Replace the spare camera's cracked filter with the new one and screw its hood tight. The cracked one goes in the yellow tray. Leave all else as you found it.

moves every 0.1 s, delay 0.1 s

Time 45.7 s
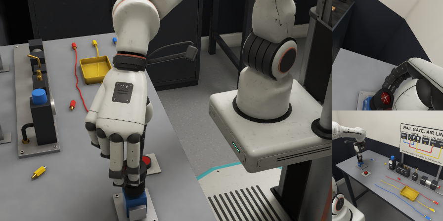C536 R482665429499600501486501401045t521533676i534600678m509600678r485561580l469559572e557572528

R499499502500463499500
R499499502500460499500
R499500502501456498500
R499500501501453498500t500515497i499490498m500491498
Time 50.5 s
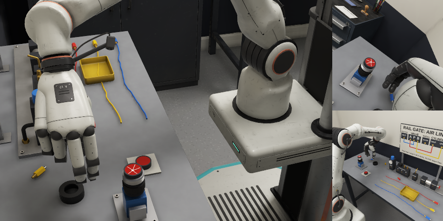C536 R460665436500600500518500402055t521528677i534605678m509605678r486558589l469556582e536580519

R544472487499518500500r500500503
R546484486499518500500r500500503
R539498489500517500500r500500503
R528510492500517500500
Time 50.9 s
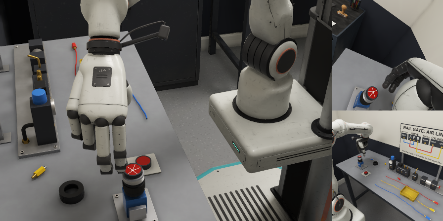C536 R477657431500600500493500400055t521528677i534605678m509605678r486557592l470556584e552574525

R515517496499512500500
R506517500499505500500
R500511502
hold
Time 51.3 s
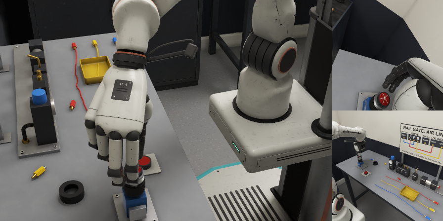C536 R482665429500600500479500402055t521528677i534605678m509605678r486557594l470556584e559572529

R500500501
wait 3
R501500501t500506500i500495500m500496500
Rt500511500i500489500m500490500
R501500501t500513500i500487500m500488500
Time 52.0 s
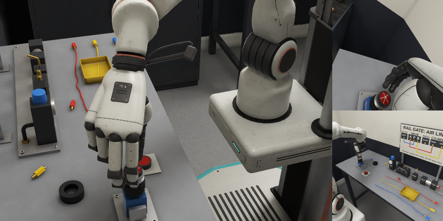C536 R482665429500600500479500402053t521529677i534603678m509604678r486557594l470556584e558572528

Rt500501500i500499500m500499500
Rt501505498i499497499m500499499r500500498l500500499
Rr500500497l500500498
Rt501507499i500495499m500496499r500500497
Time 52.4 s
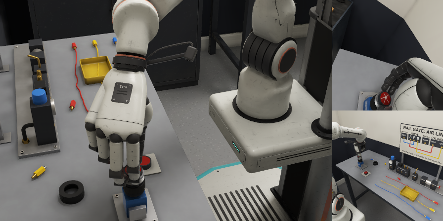C536 R482665429500600500479500402036t521538677i534595678m509596678r486557593l470556584e559572529

Rt500504500r500500498l501500498
hold
R500498501t500505499i499496499
R500493501t500507499i499495499m500497500r500501499l500501499
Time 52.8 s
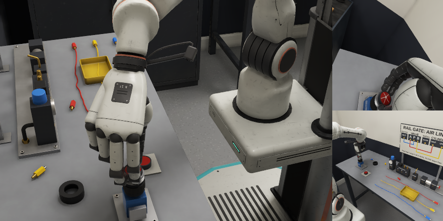C536 R482665429500600500479500402032t522541676i534594678m509594677r486557590l470556581e559572529

R500486503500499500500t500508498r500501498
R498481511500498500500t501509498i499495499m499496499l500500499
R495480521500498500500t501510498i499494499m499495499r500500498l501500499
R492484534500498500500t501510497i499493498m500495498
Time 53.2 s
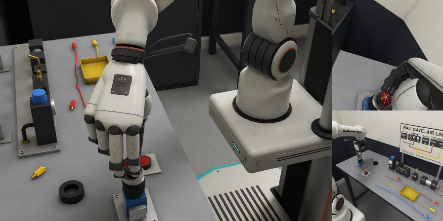C536 R482660431500600500481500402030t521542676i534593678m509594678r486558589l470557580e560572530

R489492546500497500500t501512497i499492498m500494498l500500499
R487497552
R486501553501498499500t502514496i499492498m500494498r499501498l500500499
R486503554501497499500t502515496l501501499
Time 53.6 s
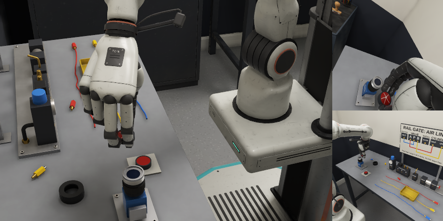C536 R477656449499600499484499401030t521541676i534592678m509593677r486558587l469556579e565571535

R487505552502497499500t502516496i499491498m500493498l501501499
R487506553502497500500
R487507552t502518495i498490497m500492497r500500499l500500499
R487507553502498499500
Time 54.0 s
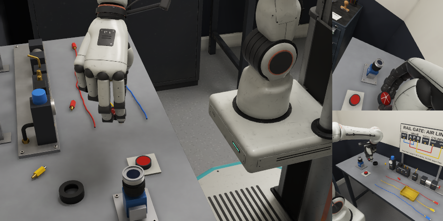C536 R471658472499600498488498401029t521542676i534592678m509593678r486559586l470557578e566571537

R487508551502497499500t502520495i498489497m499491497r500501498l500500499
R487509552502497499500t503521494l501500499
R487509553502497499500
R487509552t503523493i498488496m500490496r500500499l501501499
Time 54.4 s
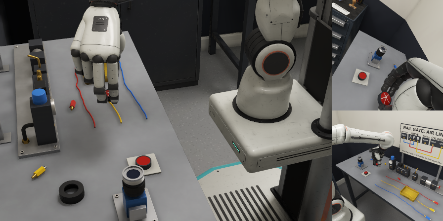C536 R465661494499600498492498400029t521542676i534592678m509592677r486559584l469557577e563571537

R487510552502498499500
R487511552502497500500t503524493i498487497m500489496r500501498l500500498
R487512551502497500500t503525493i498486497
R487512552502497499500t503526492i498486496m500488496l500500499
